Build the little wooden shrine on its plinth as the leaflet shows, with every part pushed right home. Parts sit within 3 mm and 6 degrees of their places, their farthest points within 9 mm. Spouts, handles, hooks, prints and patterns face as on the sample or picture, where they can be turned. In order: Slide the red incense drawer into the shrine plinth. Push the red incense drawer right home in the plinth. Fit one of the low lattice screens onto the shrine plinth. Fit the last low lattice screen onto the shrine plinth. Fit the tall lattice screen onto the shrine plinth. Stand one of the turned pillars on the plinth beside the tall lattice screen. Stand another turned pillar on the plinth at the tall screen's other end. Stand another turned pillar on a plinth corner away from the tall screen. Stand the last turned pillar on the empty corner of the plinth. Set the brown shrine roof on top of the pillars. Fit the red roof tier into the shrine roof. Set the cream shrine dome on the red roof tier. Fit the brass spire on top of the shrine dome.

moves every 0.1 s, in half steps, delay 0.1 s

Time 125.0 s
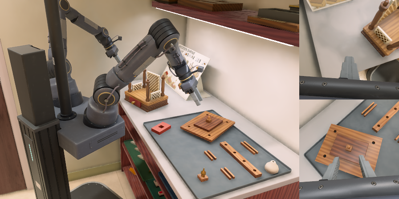C525 R563645545550584480463500407045e511551495 L453635668550586502496504400000e376541621

R538526484502538504500
R534526486502536501500
R529524490502530501500
R521522493502522501500
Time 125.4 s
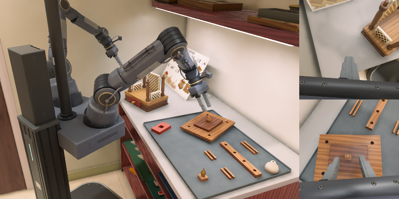C525 R571651542541585468439500421045e519559500 L453635668550586502496504400000e376541621

R511518496500514500500
hold
R500502497
R500498497501500498500
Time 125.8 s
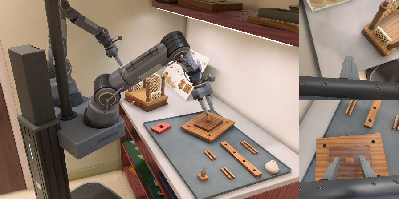C525 R574654542538586464432499427045e522563503 L453635668550586502496504400000e376541621

R498498499
hold
R497502500
R498512499e510514497
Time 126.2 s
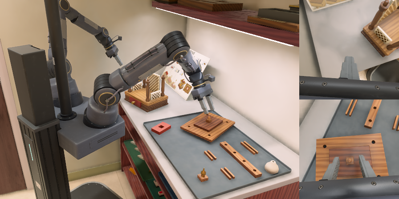C525 R574654542538586465432500427045e522563502 L453635668550586502496504400000e376541621

R498526499
R498538499
R497544500
R498540499
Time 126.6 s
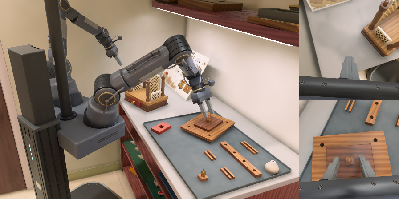C525 R574661542538586465432500427045e525566503 L453635668550586502496504400000e376541621

R498530499
R498516499
hold
hold
